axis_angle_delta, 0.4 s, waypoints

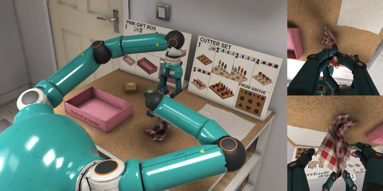R 515 -9 152, 60 38 -70, -53 85 1, 105, tips 0 -62 146, 12 61 147, -12 61 147. L 564 32 203, -8 -2 -100, 30 -95 0, 0, tips 0 9 145, 12 -3 146, -12 -4 147. Base. Camera -226 -759 897, 54 65 -53, 77 -64 0

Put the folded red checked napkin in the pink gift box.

right position: 0.5 0.3 0.0; rotation: 0.00 -0.97 0.25 0.1; gripper: 10.6; thumb: 0.0 -0.1 0.0; index: 0.0 0.0 0.0; middle: 0.0 0.0 0.0
left thumb: 0.0 -1.5 -0.7; index: 0.0 1.0 -0.5; middle: 0.0 1.2 -0.6
base: 0.0 0.0 0.0
